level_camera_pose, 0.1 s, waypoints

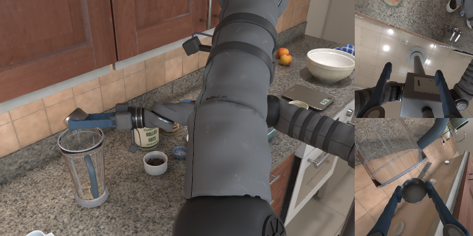R -291 549 814, -100 6 -2, 0 -35 -94, 66. L 106 359 485, 0 100 0, 59 0 81, 124. Camera 1767, 0 55 83, 100 0 0
R427637454400506498500465406066 L527590371500600500559500581124

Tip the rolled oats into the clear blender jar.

R427637453400508499498462407053
